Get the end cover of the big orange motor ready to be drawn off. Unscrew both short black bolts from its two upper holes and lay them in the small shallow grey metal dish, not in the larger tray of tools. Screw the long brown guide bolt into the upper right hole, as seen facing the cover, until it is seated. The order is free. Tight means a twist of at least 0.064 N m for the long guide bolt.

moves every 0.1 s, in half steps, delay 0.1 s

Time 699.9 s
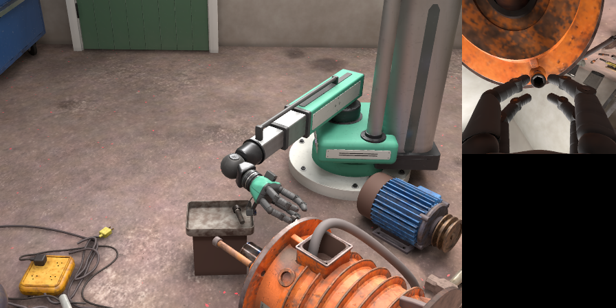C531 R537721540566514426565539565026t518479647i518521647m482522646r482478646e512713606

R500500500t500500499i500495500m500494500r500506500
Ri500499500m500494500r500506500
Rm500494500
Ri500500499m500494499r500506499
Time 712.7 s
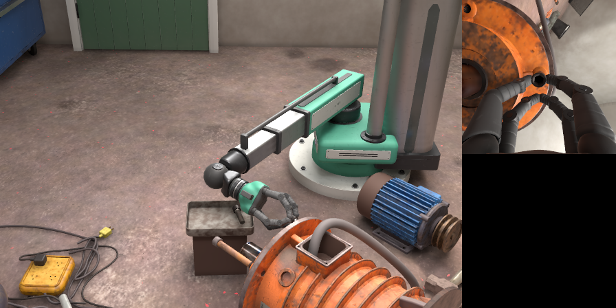C531 R533722536578515439551428547016t518485645i518516646m482506645r482496646e500713593

R505496508456504535500
R505496508456504537500
R507498507458504537500
R507498507462502536500
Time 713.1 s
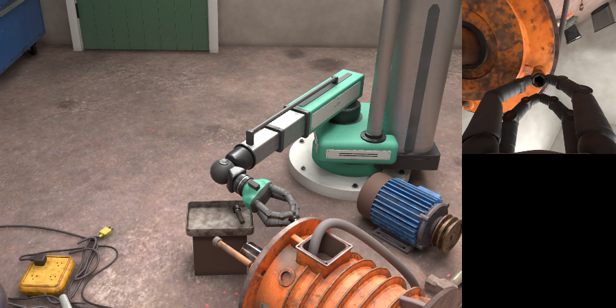C531 R534721538572513432568464564016t518485645i518516646m482506645r482496646e504713599

R504498504476500523500
R500500502
hold
R500500500
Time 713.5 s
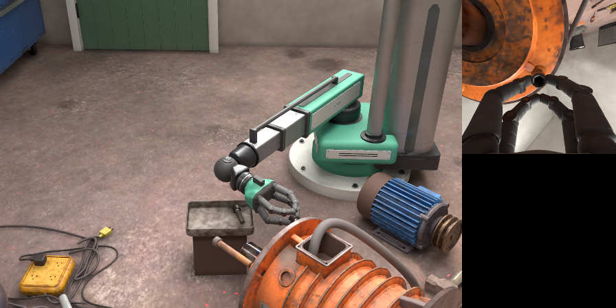C531 R534721539570513429572483568016t518485645i518516646m482506645r482496646e507713602

hold
hold
R498500502
R496500502
R496500502
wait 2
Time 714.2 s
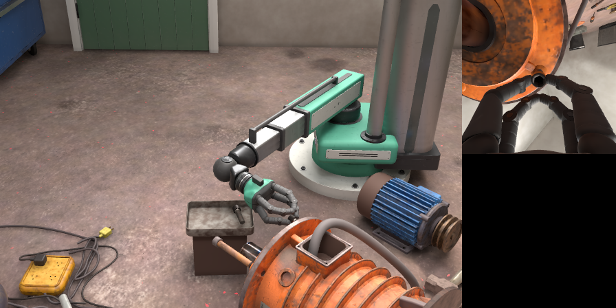C531 R534721539570513429572482568016t518485645i518516646m482506645r482496646e506713602

hold
R498500504
R495500507
R493500507
R493500507
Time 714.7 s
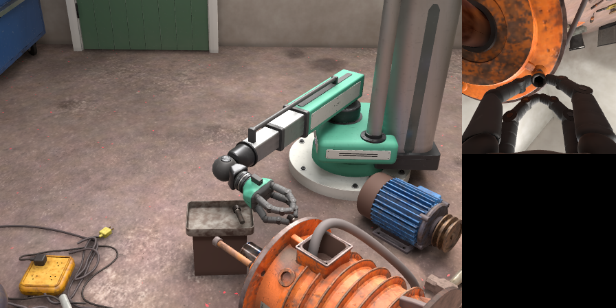C531 R533721540570513429572482568016t518485645i518516646m482506645r482496646e506713603

R493500507
R493500509
R491500511
R487500513500502500500
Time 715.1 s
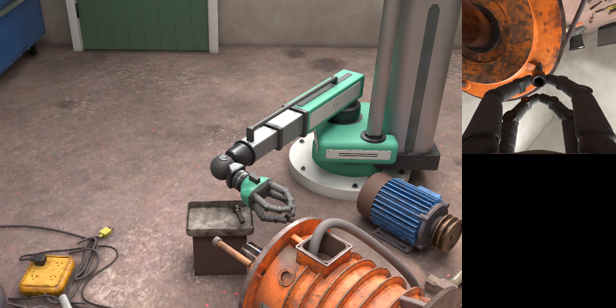C531 R531721542570513430572482568016t518485645i518516645m482506645r482496646e504713604

R484498518
R482498520500502500500
R484500516
R487500511502502500500
